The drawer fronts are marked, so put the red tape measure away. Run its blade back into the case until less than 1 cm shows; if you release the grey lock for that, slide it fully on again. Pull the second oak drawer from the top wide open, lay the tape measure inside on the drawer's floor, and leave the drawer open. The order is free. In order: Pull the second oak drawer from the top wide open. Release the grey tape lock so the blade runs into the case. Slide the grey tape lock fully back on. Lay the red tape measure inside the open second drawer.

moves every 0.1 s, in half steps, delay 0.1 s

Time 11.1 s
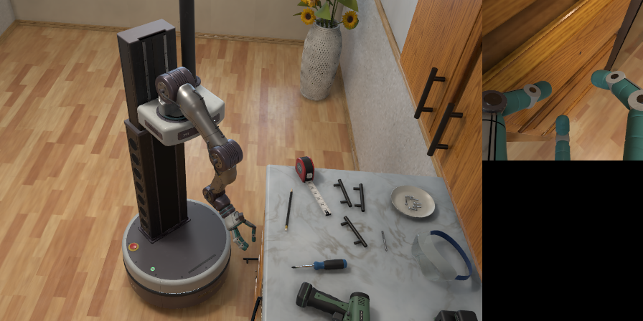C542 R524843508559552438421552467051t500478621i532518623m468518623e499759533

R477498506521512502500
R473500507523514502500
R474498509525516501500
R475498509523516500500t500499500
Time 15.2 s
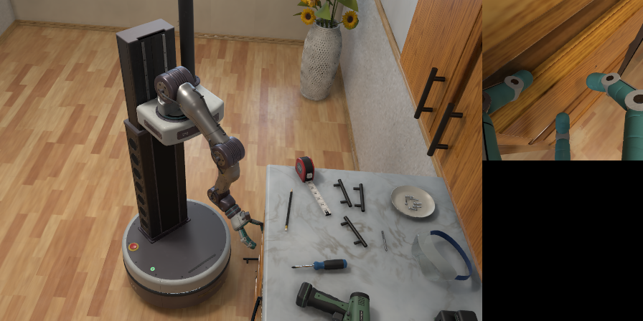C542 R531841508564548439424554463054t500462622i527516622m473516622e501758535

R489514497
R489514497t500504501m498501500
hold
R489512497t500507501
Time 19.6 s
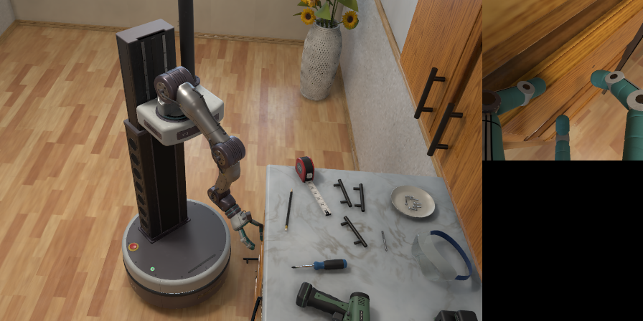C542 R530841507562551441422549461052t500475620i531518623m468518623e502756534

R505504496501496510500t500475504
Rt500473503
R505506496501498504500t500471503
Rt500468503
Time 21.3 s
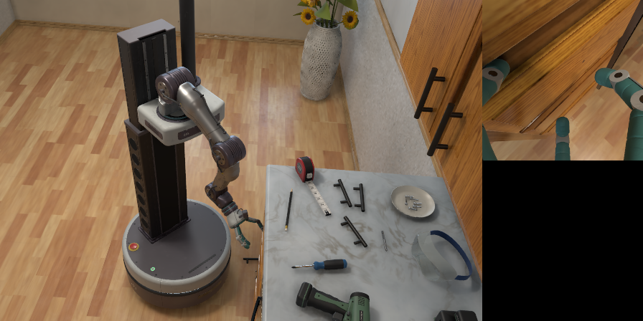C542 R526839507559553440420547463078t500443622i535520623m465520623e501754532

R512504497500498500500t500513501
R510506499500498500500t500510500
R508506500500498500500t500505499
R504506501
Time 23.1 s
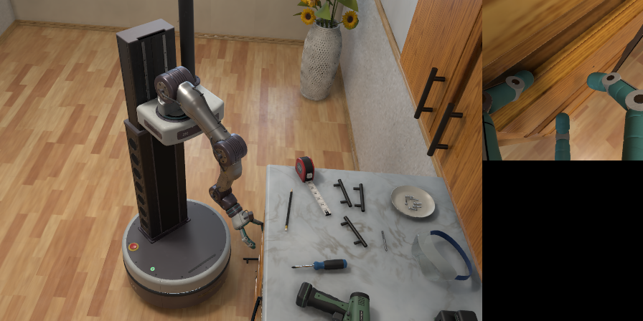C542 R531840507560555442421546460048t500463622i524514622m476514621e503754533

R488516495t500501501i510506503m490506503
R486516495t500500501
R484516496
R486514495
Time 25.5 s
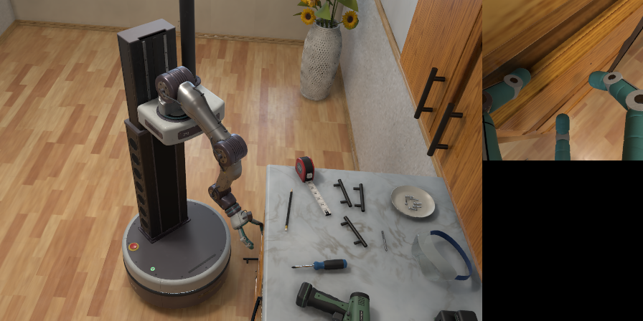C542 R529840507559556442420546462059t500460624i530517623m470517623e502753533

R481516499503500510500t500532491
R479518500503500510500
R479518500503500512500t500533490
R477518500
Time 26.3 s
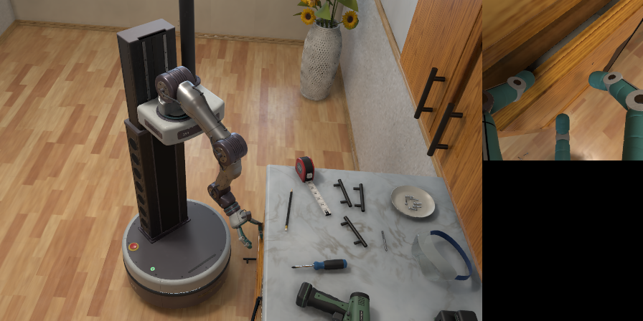C542 R527840508557558443418544463055t500466622i530517623m470517623e502751532

Rt500522493
Rt500517495
R487526491t500514497
Rt500512498
R501502496500500500500t500512499i499499500m501499500
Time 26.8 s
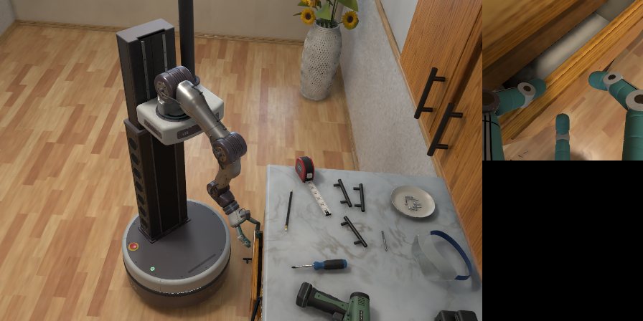C542 R526839508557559443418544464048t500476619i530517623m470517623e502751532

Rt500511500
Rt500507501
R490508494t500500502
Rt500498502
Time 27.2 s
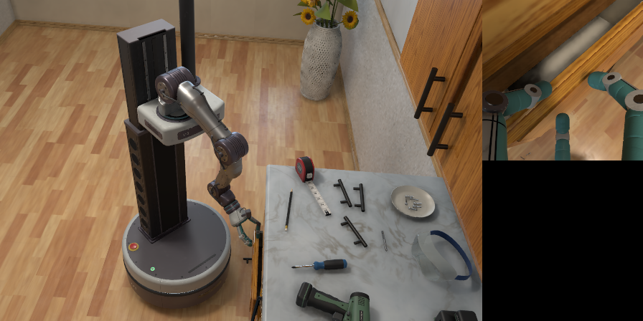C542 R527838509558558443419545463043t500481620i529517623m471517623e503750532

Rt500496502
R496510493t500494502
Rt500493502
Rt500493502
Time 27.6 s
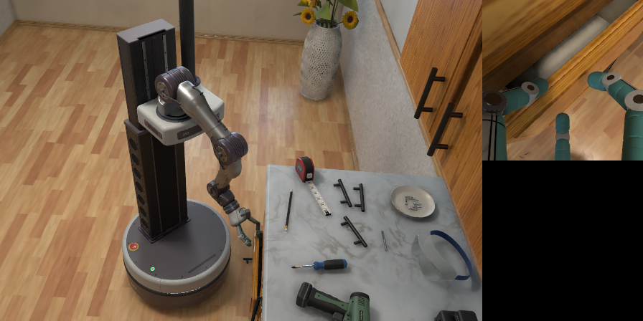C542 R527838509558558443419545463047t500476622i529517623m471517623e503751532

Rt500493501
Rt500494501
Rt500495501
hold
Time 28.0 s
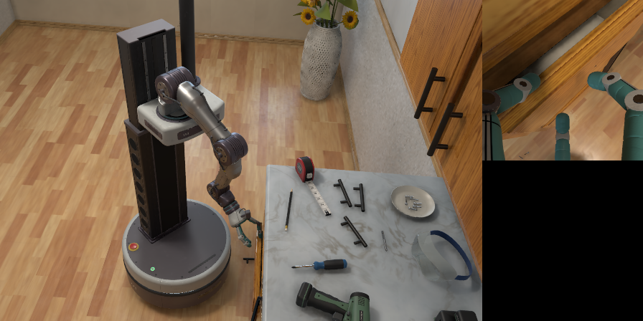C542 R527839508558558443418545464052t500468623i529517623m471517623e503751532

hold
Rt500499500
hold
Rt500503499
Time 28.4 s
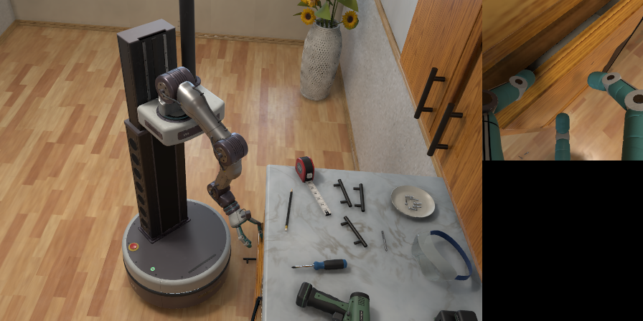C542 R527839508557559443418545464056t500463624i529517623m471517623e503751532

Rt500504499
Rt500503499
hold
R496500501
R494504502502502499500
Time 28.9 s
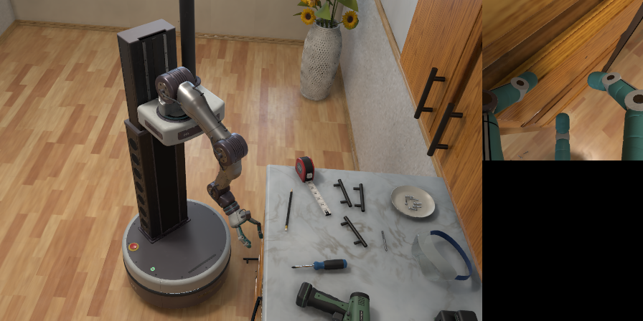C542 R527840508557559443418544464053t500467623i529517623m471517623e502751532

R488504501506506498500
R484502502510508497500
R480500503512510497500
R478500504513514496500
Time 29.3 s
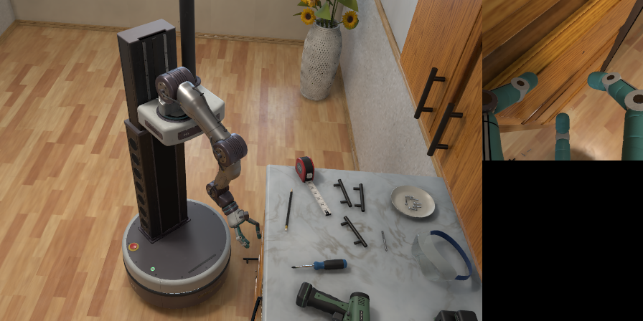C542 R525840509556561443417546468053t500467623i529517623m471517623e502751531

R478500504516514498500
R480500503516514498500
R486500502512510499500
hold
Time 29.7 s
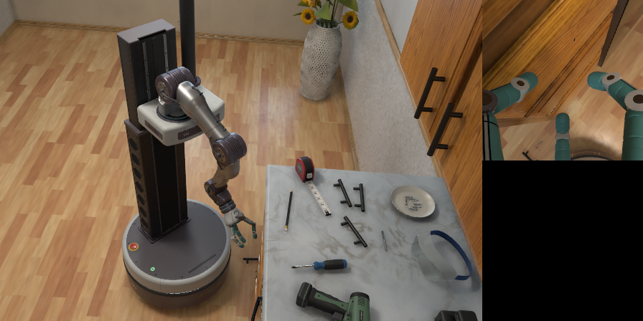C542 R521840509552566445416550481053t500467623i529517623m471517623e501749529

hold
hold
R505496496489494499500t500493500i506504500m494504500
R515494494479488498500
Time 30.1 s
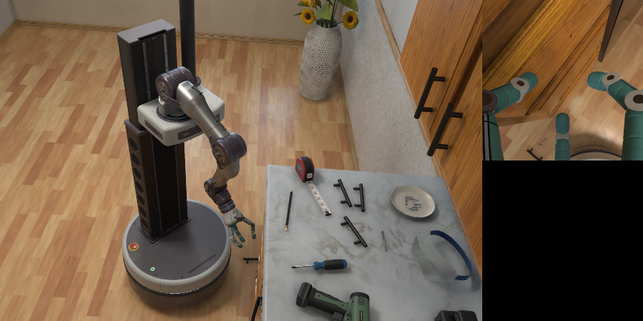C542 R520841509551567445415551484053t500467623i529517623m471517623e501748529

R521494492472484495500t500494500
R523494492472484495500
R521498494481488497500
R522502496489492499500
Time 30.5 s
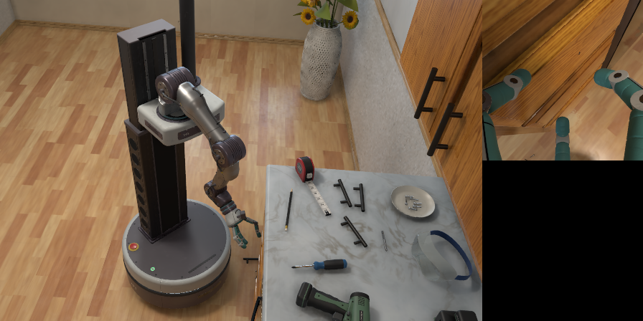C542 R524839508558556440419549467066t500460623i534520623m466520623e501753531

R518504497
R514506498500496500500
R508506500
R506506500
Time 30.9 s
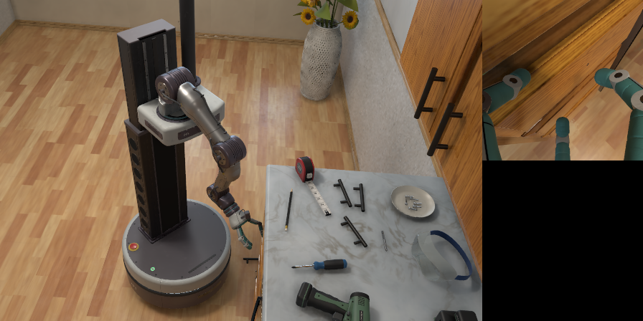C542 R529840507560553440421547462067t500460623i535520623m465520623e502755533

R504508499
R502510499
R499510498501498502500
R499510498499498504500
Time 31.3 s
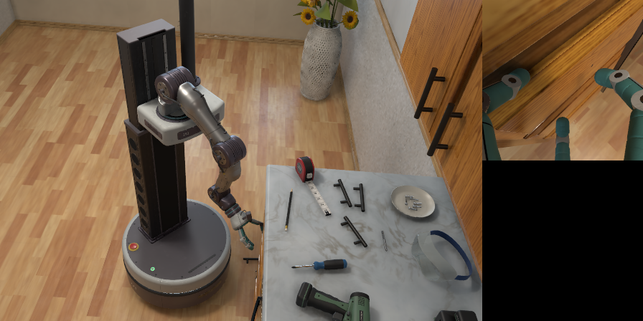C542 R530841507561552441422548461067t500459623i535520623m465520623e502756534

R499510496
Rt500500501
hold
hold
R496510495503498510500t500505501i496498500m504498500
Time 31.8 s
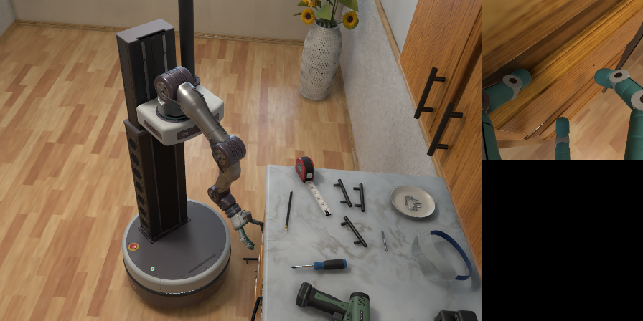C542 R530841508562551441422549461066t500460623i535520623m465520623e502756534

R496510495504498513500t500507500i491495499m509495499
R496510495502496514500t500517497i478488494m521488494
R495512495501498512500t500528492i469482486m531482486
Ri476486489m524486489
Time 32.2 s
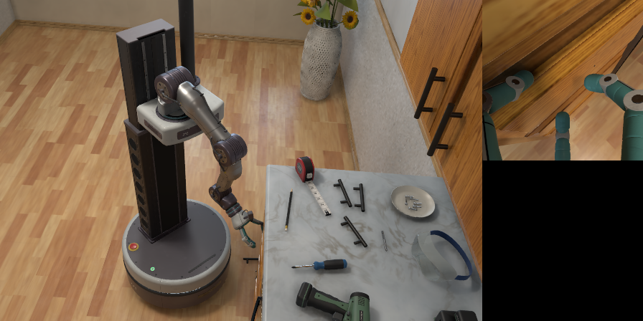C542 R531840508561554442421546460043t500464622i521512620m479512620e503754534

R488516495t500501501i515508505m486508505
R486518494
R483518492t500498501m478513508
R486514494
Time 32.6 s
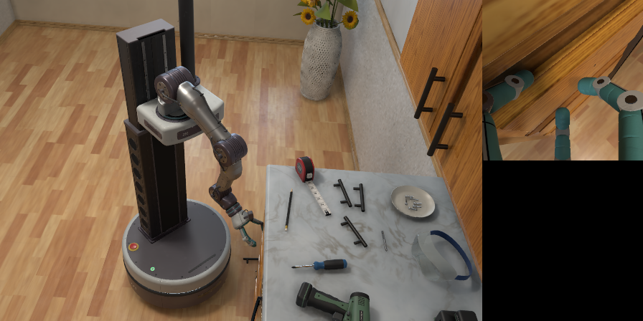C542 R530840508561555442421546461049t500462623i524514622m476514622e503754534

R486514495t500506500
R488514495500500508500
R487514497t500508499
R487512497t500510499
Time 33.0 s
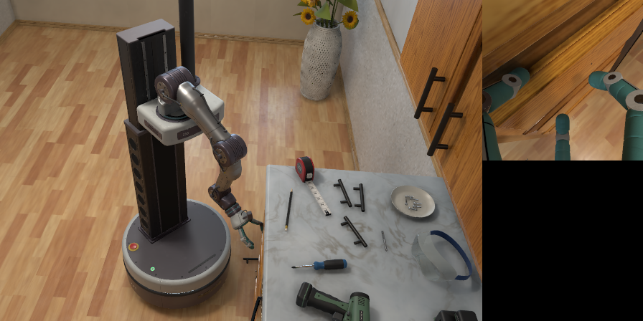C542 R529840508560555442420546461060t500459624i530517623m470517623e502754533

R487512497t500512499
R487512497t500514499
R487512499t500516498
R487512499t500518498
Rt500519498
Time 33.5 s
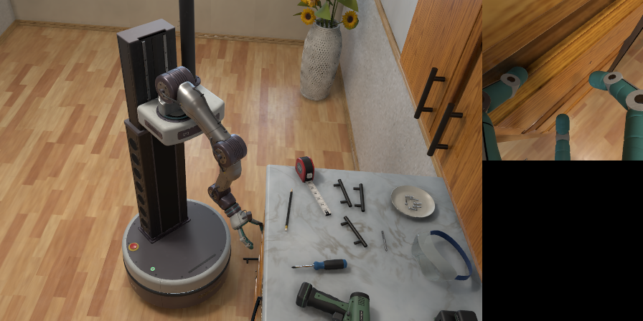C542 R529841507559555442420545461061t500457624i530517623m470517623e502754533

Rt500521497
Rt500522497
Rt500523496
R487512499t500525496
R485512500502500508500t500526495
R483512498503500510500t500527494
R483514498503500510500t500528494
R483514498503500510500t500529493
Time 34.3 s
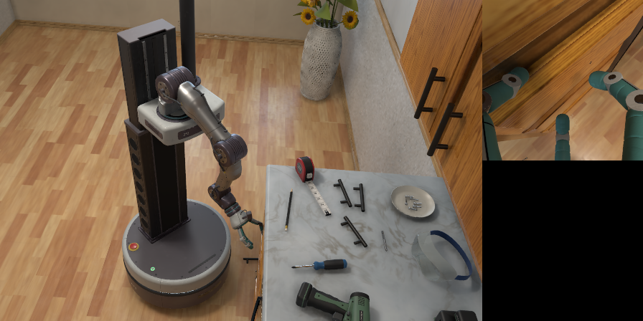C542 R529840508559556442419545462061t500458624i530517623m470517623e502753533

R481514499t500530492
R479514500503500510500t500532492
R479514500t500533491
R479512500505500509500t500534490
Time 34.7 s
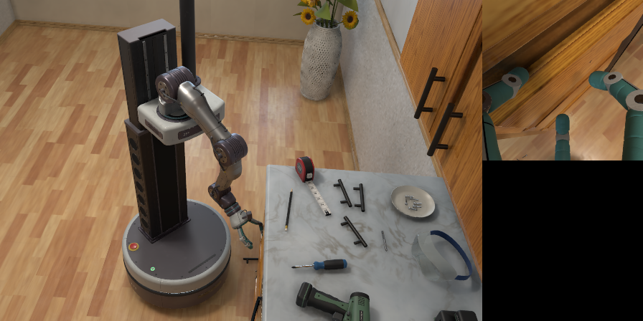C542 R528840508558558442419544462061t500458624i530517623m470517623e502752532

hold
R479514498
R480516495502500508500
R479518493504502507500t500521493
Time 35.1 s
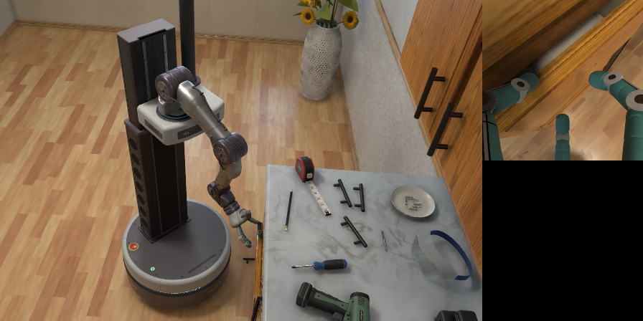C542 R527839509557559443418544463053t500470621i530517623m470517623e502751532

R481520493506504507500t500516496
R478520494508506506500t500513497
R474520495510508506500t500511499
R470520496509510504500t500511499
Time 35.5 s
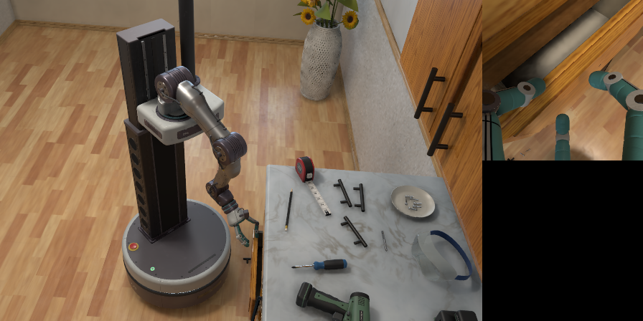C542 R525839509556560443417545466050t500474620i530517623m470517623e502750531

R466522499511512503500t500510499
R465522499513512503500t500511498
R465520499513514503500t500511498
R465520501513512503500t500512498
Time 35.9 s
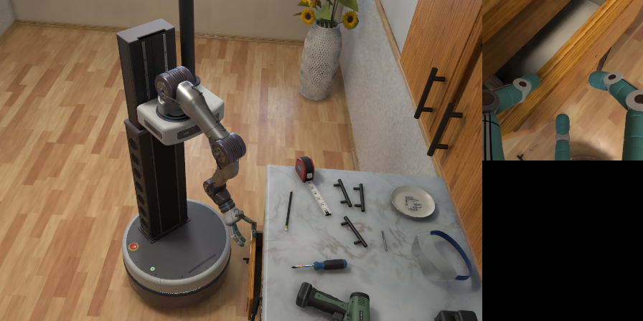C542 R521840510553563443416549476054t500468623i530517623m470517623e501750530

R467518501511512501500
R473518499507508504500
R481516497t500515497
hold
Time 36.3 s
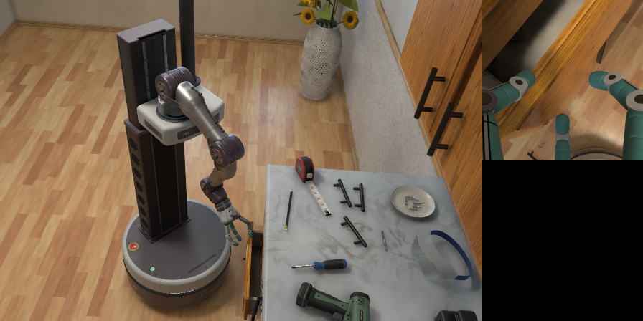C542 R517840511551564443417553485056t500464624i530517623m470517623e500751529

hold
Ri501501500m499501500
R493510490505500509500t500506498i508505500m492505500
R499504482506498513500t500505498
R503500474507496517500t500503499
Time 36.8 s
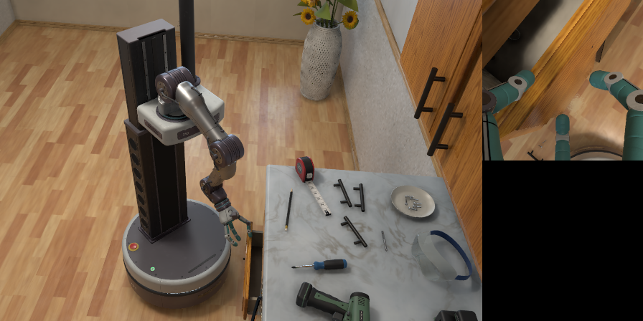C542 R516840511550566444416552486060t500464624i532518623m468518623e500750529

R505494467507496517500t500501500
R504494463509498518500t500499500
R504498462511498518500t500497500
R501506465511498518500t500496500
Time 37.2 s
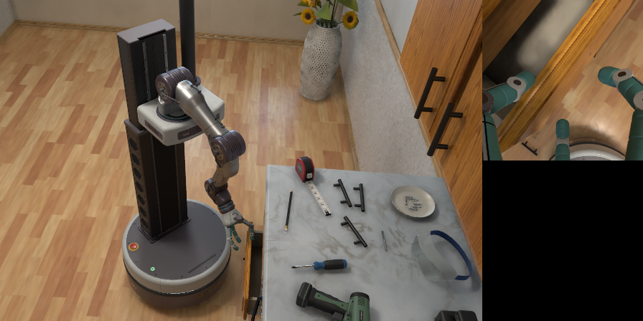C542 R518839506545573448411544486069t500464622i538522623m462522623e500743526

R498512469509498516500t500494501
R489518476508498512500t500494501
R479520483507502510500
R467514493504502507500
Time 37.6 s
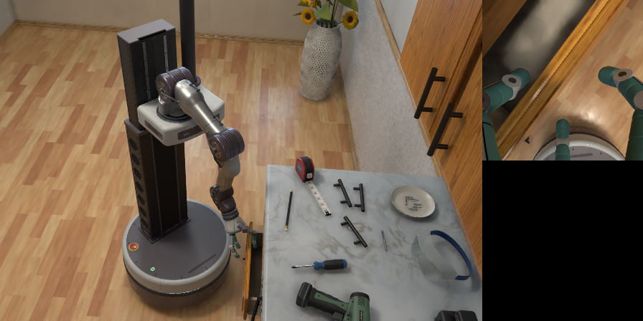C542 R518842500537581454407535487073t500458623i538522623m462522623e499740524

R456506500500502506500
R431504505496504507500
R407502509494506510500t500505500
R393500511495506512500
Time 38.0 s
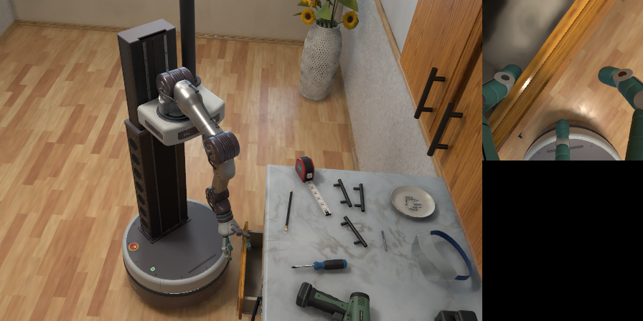C542 R510844499532583453405530489077t500451623i538522623m462522623e494740521

R391496510493506512500t500507500
R391496511494508514500t500506500
R391494511494508514500t500506500
R391494511496510516500t500506500
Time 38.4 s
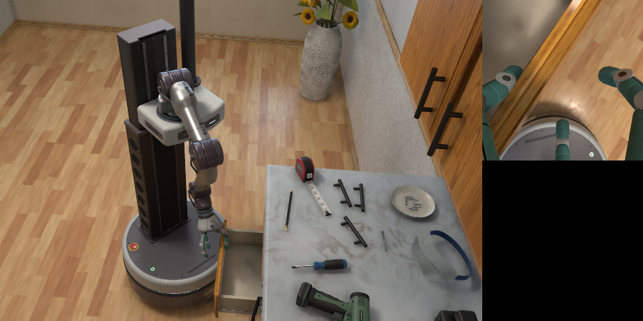C542 R489843501522583448403521492075t500454623i538522623m462522623e482742514

R393494511496510516500
R396494512497510518500
R396494512497512518500t500505500
R394494513498512517500
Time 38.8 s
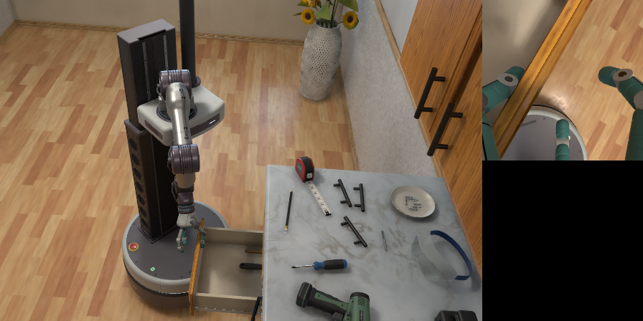C542 R467842503509583445400510499075t500456623i538522623m462522623e465744510

R396492512501512518500
R409494509500510516500
R425496508501508512500
R446496507501506510500
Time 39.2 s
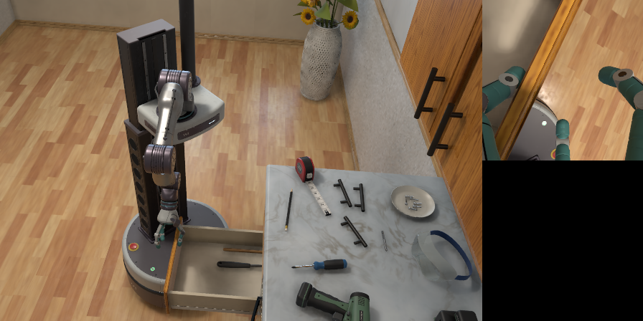C542 R447841505495583445400498507074t500456623i538522623m462522623e447744510

R464496504502504506500
R480498501
R492500500500502500500t500503500
hold
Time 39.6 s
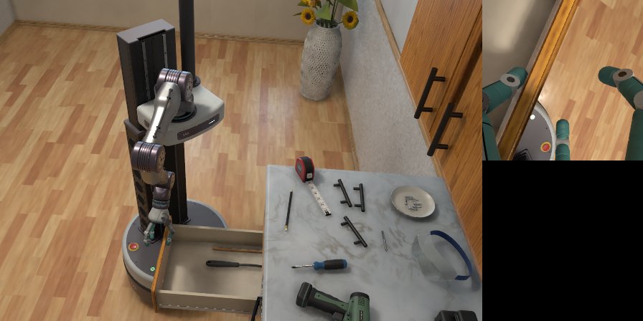C542 R439840505489583446401493510073t500457623i538522623m462522623e440743511

Rt500502500
R500496500t500497500i505503500m495503500
R504472499500498500500t500489500i510506500m490506500
R512446499500494500500t500487500i509505500m491505500
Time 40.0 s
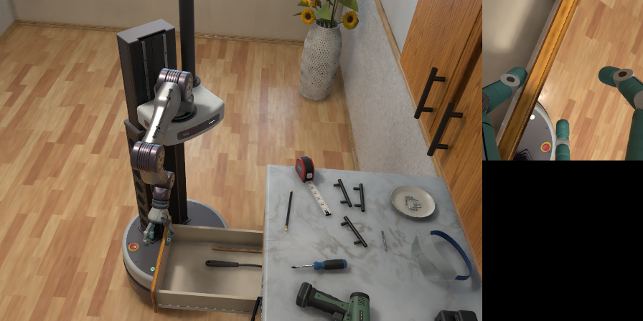C542 R439840505489583445401493510075t500457623i539522623m461522623e439743511

R530422502502486501500t500491500
R547410506504480501500t500497500
R558410509509474502500
R563420510515470502500
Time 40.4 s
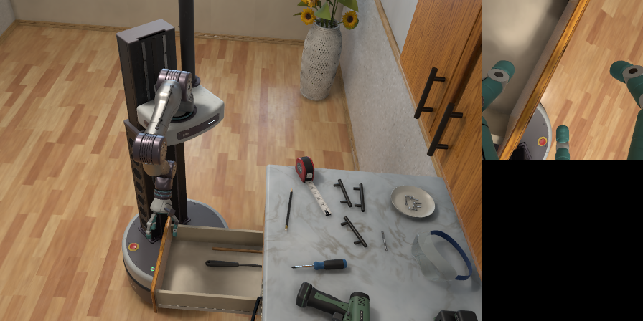C542 R444825506493584446400492502096t500445623i547527623m453527623e444730507

R563432510521468502500
R561440510526470503500
R558442509528470503500
R558440509526470503500
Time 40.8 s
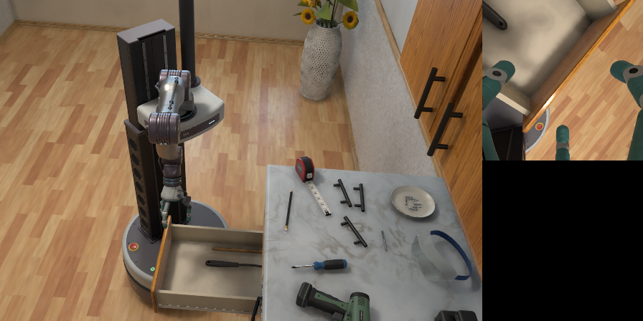C542 R457811509501590457403492479096t500445624i547527623m453527623e456709508

R563436510522468504500
R568434512518466505500
R572430513514464505500
R575426515509462504500
